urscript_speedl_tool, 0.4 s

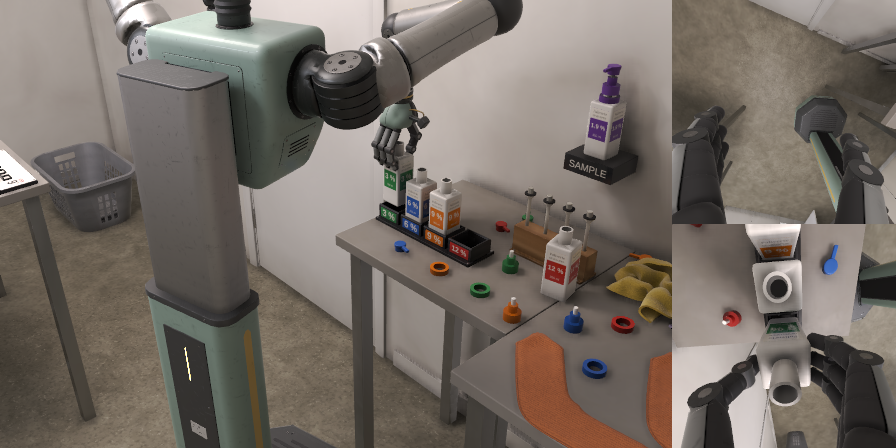R 131 700 1592, -1 100 0, -77 0 -64, 49, tips 0 -33 144, 23 34 146, 0 34 146, -23 34 146. L -314 563 1867, 0 100 0, 81 0 -58, 126, tips 0 76 145, 23 -74 147, 0 -74 147, -23 -74 147. Base. Camera 1720, -2 48 88, 100 3 0

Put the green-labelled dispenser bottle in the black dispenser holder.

speedl(in_tool([0.001, -0.002, 0.071, 0.00, 0.00, 0.00]), a=5) # right
rq_move(185) # right
set_thumb([0.000, 0.000, 0.000]) # right
set_index([0.000, 0.000, 0.000]) # right
set_middle([0.000, 0.000, 0.000]) # right
set_ring([0.000, 0.000, 0.000]) # right
speedl(in_tool([0.000, 0.000, 0.000, 0.00, 0.00, 0.00]), a=5) # left
rq_move(0) # left
set_thumb([0.000, 0.000, 0.000]) # left
set_index([0.000, 0.000, 0.000]) # left
set_middle([0.000, 0.000, 0.000]) # left
set_ring([0.000, 0.000, 0.000]) # left
set_base([0.000, 0.000, 0.000])
